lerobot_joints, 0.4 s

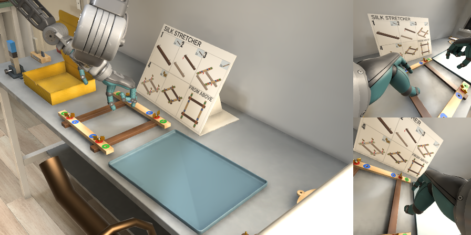R joints -49 41 -57 120 -67 -68 102, 24 -144 932, 0 0 -100, 98 -19 0, 33, tips 15 14 124, 15 80 125, 7 44 74, -10 41 66. L joints -67 33 -26 115 -9 5 46, 12 77 936, -12 -61 -79, -98 19 1, 32, tips 15 -15 125, 15 -79 126, 7 -44 74, -10 -40 66. Torso joints 689. Base. Camera -457 -1268 1599, 45 74 -51, 85 -52 0
{"right_j1.pos": -49.0, "right_j2.pos": 40.6, "right_j3.pos": -57.4, "right_j4.pos": 120.0, "right_j5.pos": -66.8, "right_j6.pos": -68.4, "right_j7.pos": 102.4, "right_grip.pos": 34, "right_thumb_x.pos": 15.0, "right_thumb_y.pos": 13.9, "right_thumb_z.pos": 124.1, "right_index_x.pos": 15.1, "right_index_y.pos": 79.8, "right_index_z.pos": 125.2, "right_middle_x.pos": 6.7, "right_middle_y.pos": 43.6, "right_middle_z.pos": 73.7, "right_ring_x.pos": -10.0, "right_ring_y.pos": 40.5, "right_ring_z.pos": 65.7, "left_j1.pos": -66.6, "left_j2.pos": 32.9, "left_j3.pos": -25.7, "left_j4.pos": 115.1, "left_j5.pos": -9.0, "left_j6.pos": 4.6, "left_j7.pos": 45.9, "left_grip.pos": 33, "left_thumb_x.pos": 14.6, "left_thumb_y.pos": -14.5, "left_thumb_z.pos": 124.5, "left_index_x.pos": 15.0, "left_index_y.pos": -79.1, "left_index_z.pos": 125.5, "left_middle_x.pos": 6.6, "left_middle_y.pos": -43.6, "left_middle_z.pos": 74.4, "left_ring_x.pos": -9.9, "left_ring_y.pos": -39.8, "left_ring_z.pos": 66.0, "t1.pos": 689.0, "forward.pos": 0.0, "left.pos": 0.0, "turn_left.pos": 0.0}

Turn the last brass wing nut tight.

{"right_j1.pos": -49.1, "right_j2.pos": 41.7, "right_j3.pos": -56.7, "right_j4.pos": 120.9, "right_j5.pos": -66.0, "right_j6.pos": -68.2, "right_j7.pos": 102.4, "right_grip.pos": 34, "right_thumb_x.pos": 15.6, "right_thumb_y.pos": 13.9, "right_thumb_z.pos": 124.0, "right_index_x.pos": 14.9, "right_index_y.pos": 80.2, "right_index_z.pos": 125.3, "right_middle_x.pos": 6.6, "right_middle_y.pos": 43.5, "right_middle_z.pos": 73.7, "right_ring_x.pos": -10.0, "right_ring_y.pos": 40.5, "right_ring_z.pos": 65.8, "left_j1.pos": -66.6, "left_j2.pos": 32.9, "left_j3.pos": -25.7, "left_j4.pos": 115.1, "left_j5.pos": -9.1, "left_j6.pos": 4.6, "left_j7.pos": 45.9, "left_grip.pos": 33, "left_thumb_x.pos": 14.7, "left_thumb_y.pos": -14.6, "left_thumb_z.pos": 124.6, "left_index_x.pos": 15.1, "left_index_y.pos": -79.0, "left_index_z.pos": 125.5, "left_middle_x.pos": 6.6, "left_middle_y.pos": -43.5, "left_middle_z.pos": 74.5, "left_ring_x.pos": -9.9, "left_ring_y.pos": -39.8, "left_ring_z.pos": 66.0, "t1.pos": 688.9, "forward.pos": 0.0, "left.pos": 0.0, "turn_left.pos": 0.0}
